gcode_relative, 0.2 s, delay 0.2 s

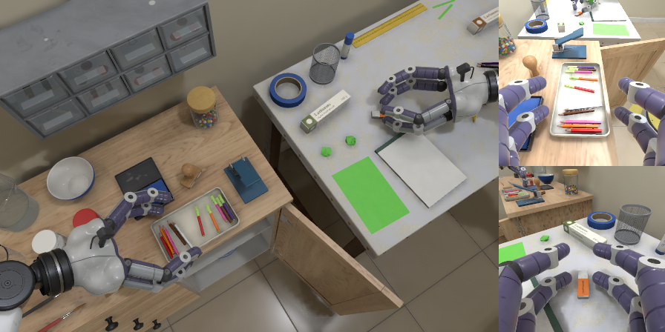R 702 -559 812, 61 70 -37, 76 -65 0, 39, tips 29 -33 235, 29 32 234, -29 32 234, -29 -32 234. L 770 123 863, -11 -83 -54, -99 13 0, 126, tips 29 76 235, 29 -75 235, -29 -75 235, -29 75 235. Camera 485 95 1714, 32 -23 -92, -62 -78 -2

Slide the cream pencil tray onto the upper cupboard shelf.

T1 G91 G1 X0.1 Y0.8 Z-2.7 A-0.1 B0.2 C0.1 S39.9
T2 G91 G1 X0.6 Y0.0 Z-3.1 A0.0 B0.0 C0.0 S125.9
